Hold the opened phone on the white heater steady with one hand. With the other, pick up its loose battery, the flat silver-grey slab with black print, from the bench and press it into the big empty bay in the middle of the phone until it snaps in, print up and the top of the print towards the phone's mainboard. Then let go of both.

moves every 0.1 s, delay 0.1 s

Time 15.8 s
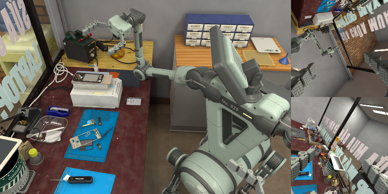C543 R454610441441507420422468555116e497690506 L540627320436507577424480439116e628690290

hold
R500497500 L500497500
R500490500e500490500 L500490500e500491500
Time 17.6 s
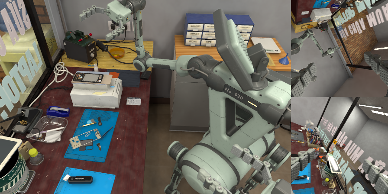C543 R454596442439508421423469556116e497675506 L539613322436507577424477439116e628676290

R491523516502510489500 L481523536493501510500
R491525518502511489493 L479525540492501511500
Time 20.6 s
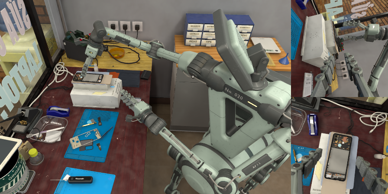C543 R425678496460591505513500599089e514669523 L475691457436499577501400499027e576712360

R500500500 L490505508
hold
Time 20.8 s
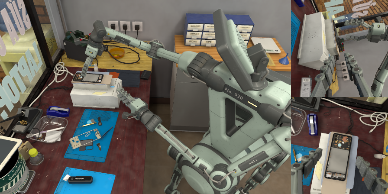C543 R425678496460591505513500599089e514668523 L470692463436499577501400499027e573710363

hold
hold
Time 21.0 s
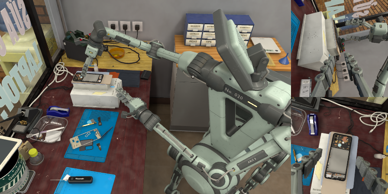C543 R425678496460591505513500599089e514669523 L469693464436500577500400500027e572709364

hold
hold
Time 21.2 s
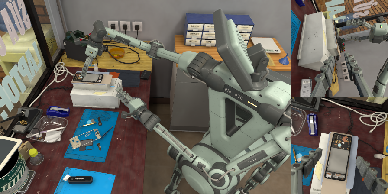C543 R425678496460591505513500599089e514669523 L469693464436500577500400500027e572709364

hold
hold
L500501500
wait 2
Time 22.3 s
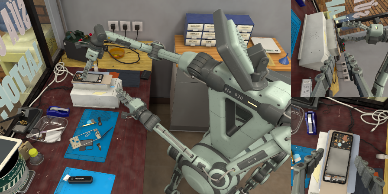C543 R425684496460591505513500599082e515671523 L469694464436500577500400500027e572709364

R499515501
R500510500
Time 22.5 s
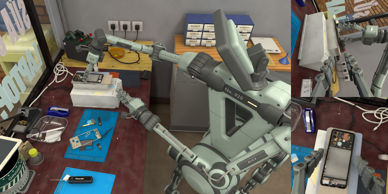C543 R424689497460591505512500599082e517673524 L469694464436500577500400500027e572709364

R500508500
hold
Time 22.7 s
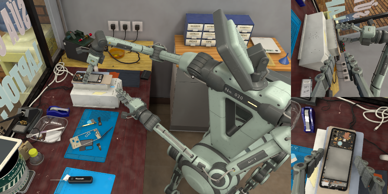C543 R424690497460591505512500599082e518674524 L469694464436500577500400500027e572709364

R500501500
hold
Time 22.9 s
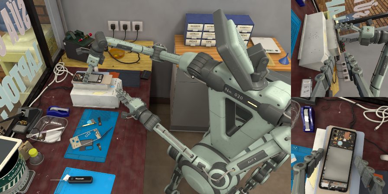C543 R424691497460591505512500599082e518674524 L469694464436500577500400500027e572709364

hold
R500501500
R500503500
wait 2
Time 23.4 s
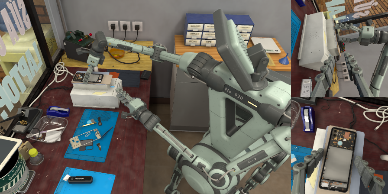C543 R424691497460591505512500599082e518674524 L469693464436500577500400500027e572709364

R500500500
R500498500500500500490
R500498500500500500490
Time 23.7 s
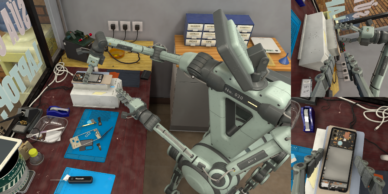C543 R424691497460591505512500599082e518674524 L469694464436500577500400500027e572709364

R500498500500500500481
hold
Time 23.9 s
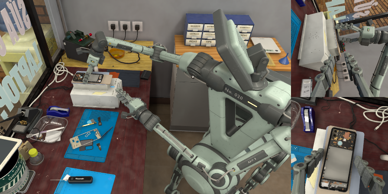C543 R424691497460591505512500599081e518674524 L469694464436500577500400500027e572709364

hold
hold
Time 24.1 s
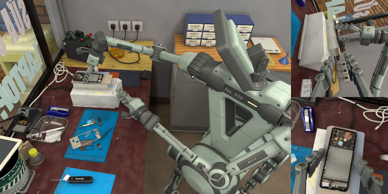C543 R424691497460591505512500599078e518674524 L469694464436500577500400500027e572709364

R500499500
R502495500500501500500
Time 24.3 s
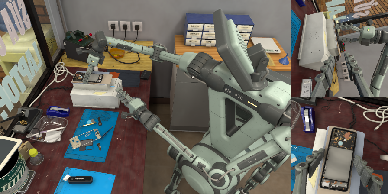C543 R424691497460591505512500599078e518674524 L469694464436500577500400500027e572709364

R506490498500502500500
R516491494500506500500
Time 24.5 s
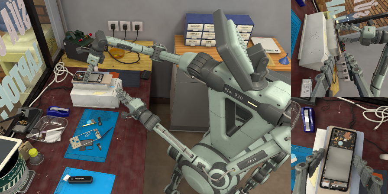C543 R425690497460591505513500599078e518674524 L469694464436500577500400500027e572709364

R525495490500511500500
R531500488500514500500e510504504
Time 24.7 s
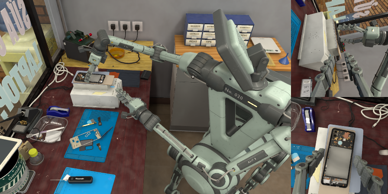C543 R429688495460591508519500598078e519675524 L469694464436500577500400500027e572709364

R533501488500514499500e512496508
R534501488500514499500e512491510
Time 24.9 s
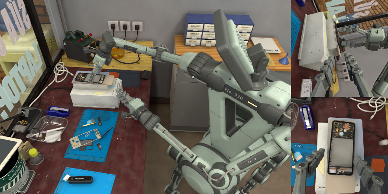C543 R434687493460591511527500596078e521676524 L469694464436500577500400500027e572709364

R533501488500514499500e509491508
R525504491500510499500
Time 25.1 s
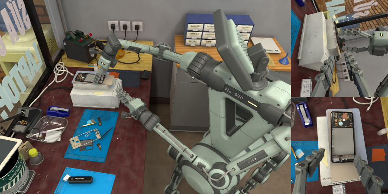C543 R442687490461591515537500593078e523674526 L469693464436500577500400500027e572709363

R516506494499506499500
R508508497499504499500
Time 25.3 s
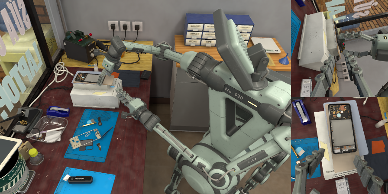C543 R448688488463591519545500589078e525673527 L469693464436500577500400500027e572709363

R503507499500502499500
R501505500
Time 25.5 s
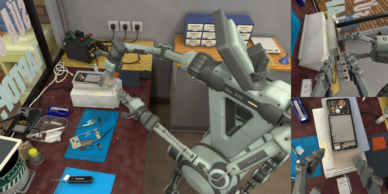C543 R449690487464591519547500588078e526674527 L469694464436500577500400500027e572709363

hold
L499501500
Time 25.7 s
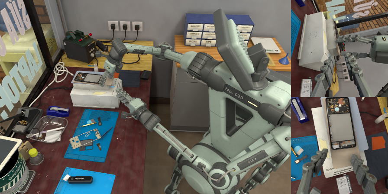C543 R450690487464591520548499588063e526674527 L469693464436500577500400500027e572709363

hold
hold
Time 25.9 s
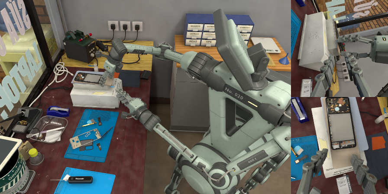C543 R450690487464591520548499588063e526674527 L469694464436500577500400500027e572709363

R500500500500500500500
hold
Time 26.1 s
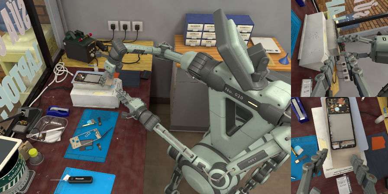C543 R450690487464591520548499588063e525674527 L469694464436500577500400500027e572709363

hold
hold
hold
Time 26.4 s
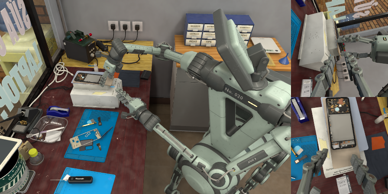C543 R450690487464591521548499588063e525674527 L469694464436500577500400500027e572709363

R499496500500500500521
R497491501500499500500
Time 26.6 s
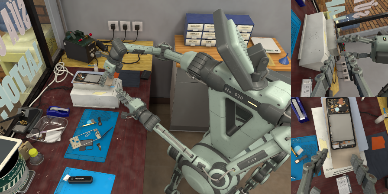C543 R450690487464591520548499588063e525674527 L469694464436500577500400500027e572709363

R488487504500495500500
R478487508499491500500
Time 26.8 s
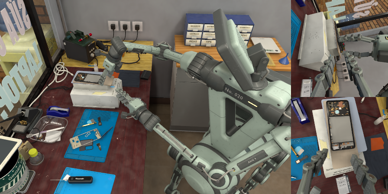C543 R449687488464591520546499589065e524673527 L469694464436500577500400500027e572709363

R468490512499488500500
R463495514500486500500
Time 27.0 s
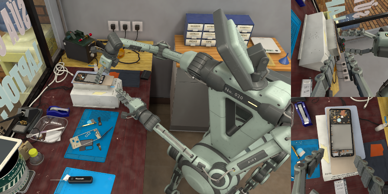C543 R443684490463591516539500592084e523672527 L469694464436500577500400500027e572709363

R465500513500486501500
R470502510500487501500
